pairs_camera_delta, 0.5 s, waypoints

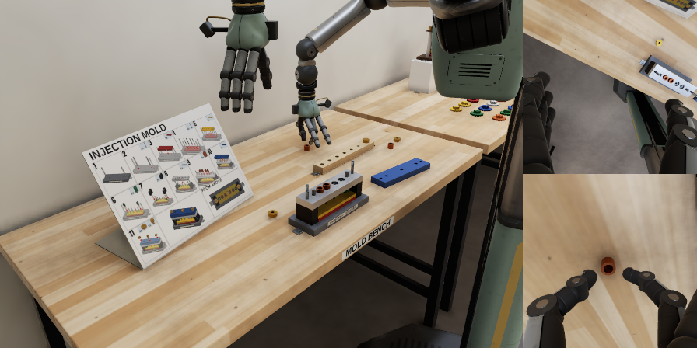R 166 -128 1604, 6 91 40, 45 34 -83, 29, tips 0 -24 145, 23 103 129, 0 23 147, -23 103 129. L -17 -158 859, 4 89 45, 38 -43 82, 126, tips 0 76 145, 23 -74 147, 0 -74 147, -23 -74 147. Base. Camera 655, -4 -89 -45

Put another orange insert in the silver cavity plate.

R: position x=+0 y=+19 z=+9 rotation rx=+0.1 ry=+0.5 rz=-0.2 grip=+1 thumb thumb_x=+0 thumb_y=+0 thumb_z=+0 index index_x=+0 index_y=+0 index_z=-1 middle middle_x=+0 middle_y=+0 middle_z=+0 ring ring_x=+0 ring_y=+0 ring_z=+1 | L: position x=+0 y=+0 z=+0
